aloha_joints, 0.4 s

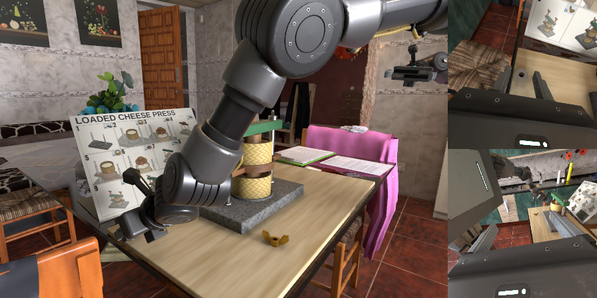R joints 42 43 -28 125 -58 39 -119, 359 -97 371, -35 93 -10, 93 36 10, 110. L joints 49 79 -122 65 31 -6 -65, 427 789 34, 76 28 -59, 34 -94 0, 45. Torso joints 777. Base. Camera -129 855 337, 86 -46 -23, -48 -88 -1
[0.861, 1.382, -2.121, 1.143, 0.534, -0.108, -1.130, 0.41, 0.732, 0.749, -0.494, 2.180, -1.009, 0.673, -2.083, 1.00, 0.777, 0.000, 0.000, 0.000]

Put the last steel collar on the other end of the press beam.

[0.843, 1.355, -2.118, 1.104, 0.541, -0.105, -1.108, 0.41, 0.733, 0.748, -0.495, 2.179, -1.010, 0.673, -2.083, 1.00, 0.777, 0.000, 0.000, 0.000]
